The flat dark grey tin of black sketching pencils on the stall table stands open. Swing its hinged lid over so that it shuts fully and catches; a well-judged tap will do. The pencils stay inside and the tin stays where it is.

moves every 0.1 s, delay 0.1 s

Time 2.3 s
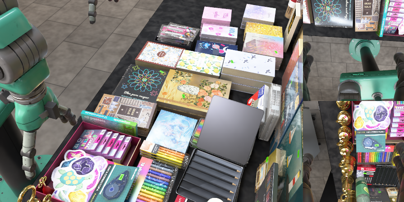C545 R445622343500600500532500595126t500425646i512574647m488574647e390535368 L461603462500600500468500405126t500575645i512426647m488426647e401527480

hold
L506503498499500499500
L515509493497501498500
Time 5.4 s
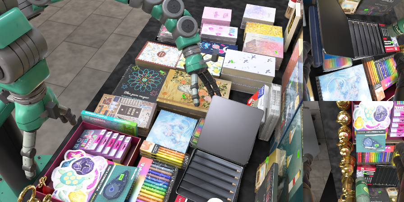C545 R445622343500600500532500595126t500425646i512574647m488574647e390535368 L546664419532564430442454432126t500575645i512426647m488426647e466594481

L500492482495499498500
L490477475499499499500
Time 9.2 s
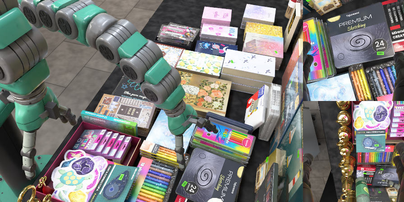C545 R445622343500600500532500595126t500425646i512574647m488574647e390535368 L532666376546587483436520426126t500575646i512426647m488426647e451592423

L482471511
L487480508
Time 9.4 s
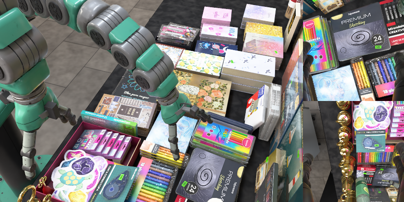C545 R445622343500600500532500595126t500425646i512574647m488574647e390535368 L527659379547587483436520426126t500575646i512426647m488426647e446583426

L493488505
hold
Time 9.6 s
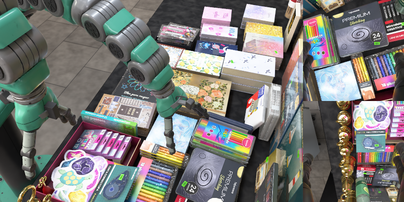C545 R445622343500600500532500595126t500425646i512574647m488574647e390535368 L525655381546587483436520426126t500575646i512426647m488426647e443578428

hold
hold
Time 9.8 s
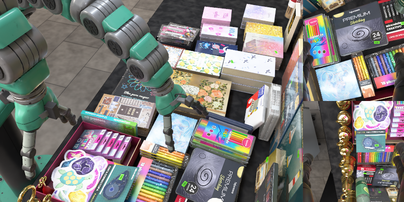C545 R445622343500600500532500595126t500425646i512574647m488574647e390535368 L525655381546587483436520426126t500575646i512426647m488426647e443577429

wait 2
L500499500
hold
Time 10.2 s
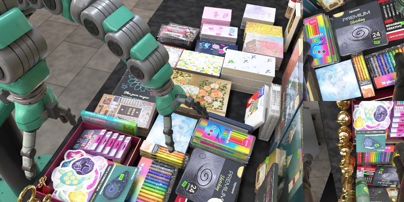C545 R445622343500600500532500595126t500425646i512574647m488574647e390535368 L525655381546587483436520426126t500575646i512426647m488426647e443577428

hold
hold
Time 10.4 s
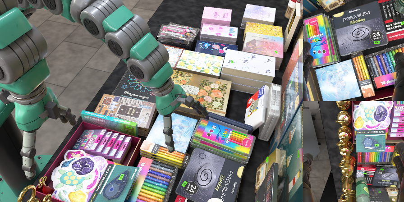C545 R445622343500600500532500595126t500425646i512574647m488574647e390535368 L525655381546587483436520426126t500575646i512426647m488426647e443577428

hold
hold
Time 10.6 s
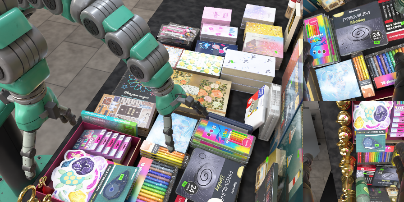C545 R445622343500600500532500595126t500425646i512574647m488574647e390535368 L525655381546587483436520426126t500575646i512426647m488426647e443577428

hold
hold
